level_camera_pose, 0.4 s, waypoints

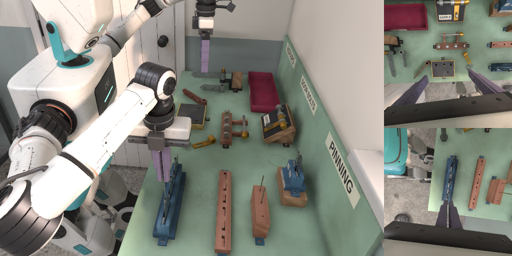R -61 493 491, 1 100 6, 99 0 -11, 5. L 50 410 1001, 0 100 0, 0 0 -100, 128. Base. Camera 1545, 1 58 81, 100 -2 0
R485623373501600506599500489005 L512603500500600500500500400128 B500500500

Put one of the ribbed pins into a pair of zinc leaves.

R484625373500600502599500489000 L513603500
